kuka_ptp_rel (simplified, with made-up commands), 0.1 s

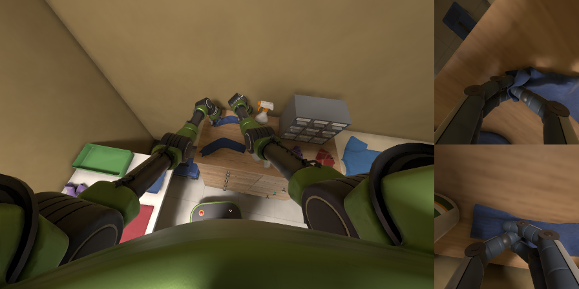R joints -6 42 34 -44 -78 -74, 700 -240 173, 8 -4 -100, -4 100 -4, 0, tips 0 13 136, 12 2 140, -12 -8 140. L joints -19 42 34 36 -52 117, 685 -40 177, 0 0 -100, 42 -91 0, 0, tips 0 14 143, 12 3 145, -12 2 144. Torso joints 728. Base. Camera 98 -5 1014, 45 -4 -89, -8 -100 0

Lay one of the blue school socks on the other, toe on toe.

R: PTP_REL {A1 0.00, A2 0.07, A3 -0.04, A4 0.01, A5 -0.03, A6 -0.03}
L: PTP_REL {A1 0.00, A2 0.09, A3 -0.18, A4 0.04, A5 0.06, A6 -0.06}
